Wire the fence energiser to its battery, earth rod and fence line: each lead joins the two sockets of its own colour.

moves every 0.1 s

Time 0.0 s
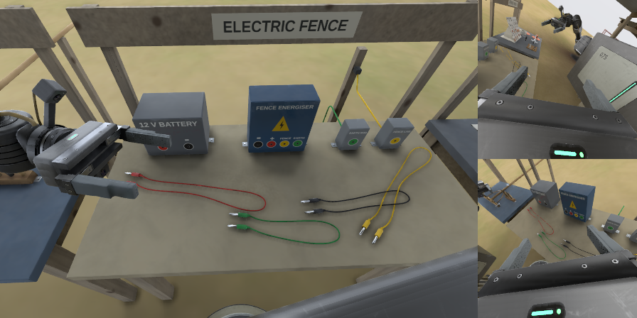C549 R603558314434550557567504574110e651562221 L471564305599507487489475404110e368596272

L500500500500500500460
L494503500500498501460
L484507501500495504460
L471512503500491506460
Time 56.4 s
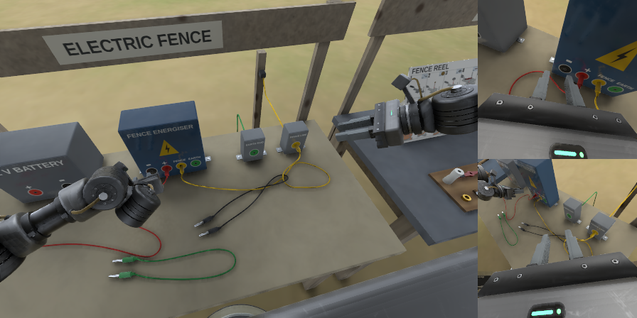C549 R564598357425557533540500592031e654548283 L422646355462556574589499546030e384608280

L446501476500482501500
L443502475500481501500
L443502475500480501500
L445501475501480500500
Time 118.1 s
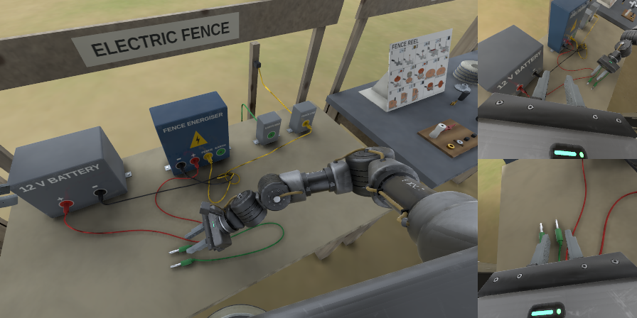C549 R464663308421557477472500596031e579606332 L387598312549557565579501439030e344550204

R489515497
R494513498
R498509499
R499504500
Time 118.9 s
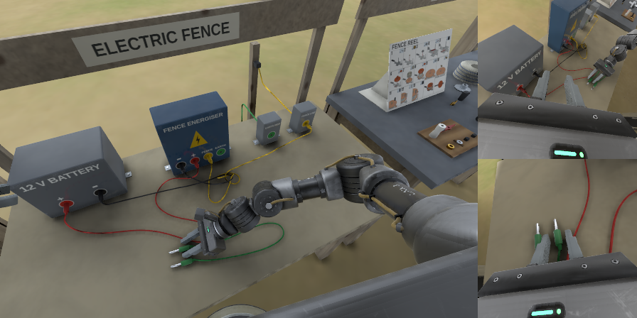C549 R461669308421557477472500596030e575609330 L387598312549557565579501439030e344550204

hold
L500500500
hold
hold
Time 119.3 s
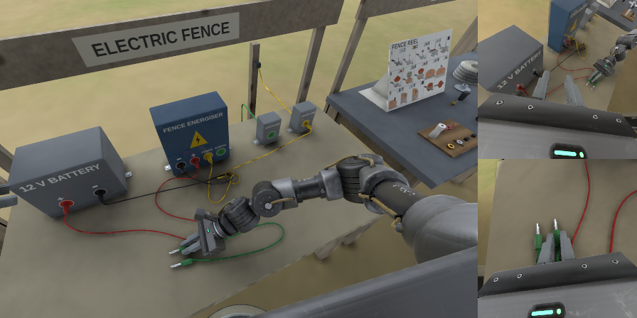C549 R460669308421557477472500596013e575610330 L387598312549557565579501439030e344550204

hold
hold
R500501500
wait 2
R503492504
R507481508500502500500
R513468516500508500500
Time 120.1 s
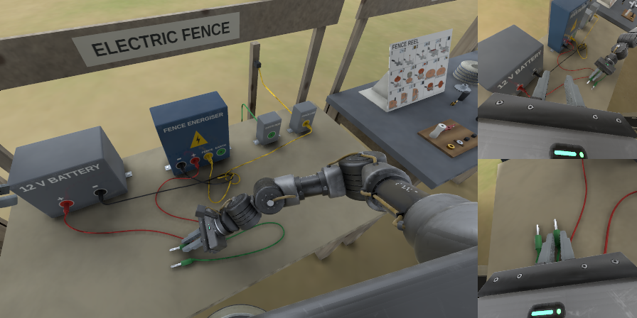C549 R462665309421557478473500596012e577607331 L387598312550557565579501439030e345550204

R519461522500515500500
R525464530500518500500
R531473536500518500500 L501499500
R535485540500518500500
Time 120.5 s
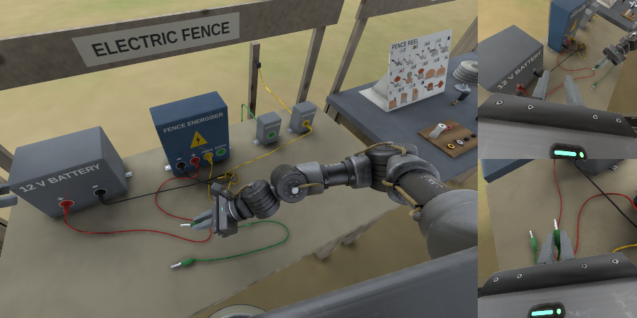C549 R472651321418558497497500600012e591601332 L387598312550557565579501439030e344550204

R537493543500518500500e538488491
R538499544500518500500e535490489
R538500542500518500500e532492487
R538500542500518500500e530493487
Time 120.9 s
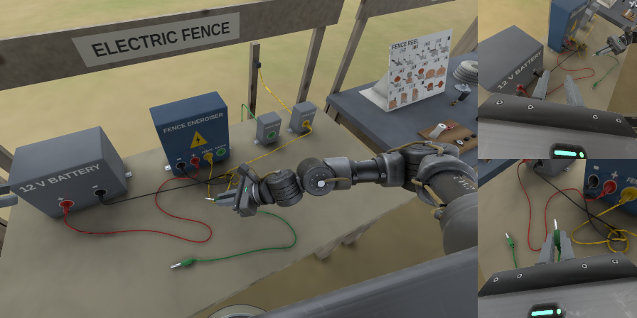C549 R486649337420558516520500598012e606596328 L387598312550557565579501439030e344550204

R539500543501518500500e527492488
R539500543501518500500
R539500543500518500500 L500500500
R539500542500518500500
